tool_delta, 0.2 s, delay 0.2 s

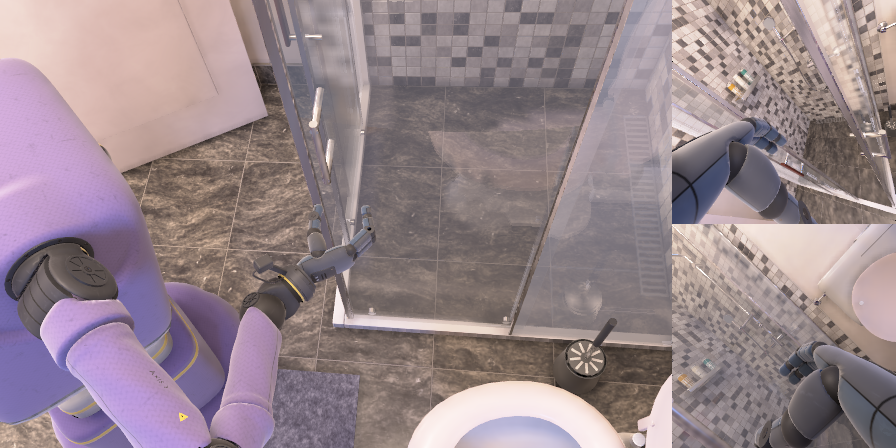R -99 936 510, 16 1 99, 99 0 -16, 63, tips 17 1 105, 26 79 106, 7 79 106. L -294 607 720, 0 100 0, -78 0 -62, 83, tips 17 11 104, 26 -92 107, 7 -92 107. Camera 1860, -10 88 46, 99 12 0

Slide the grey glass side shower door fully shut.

R496507493500500500499t500501500i500500500m500500500 L500501500
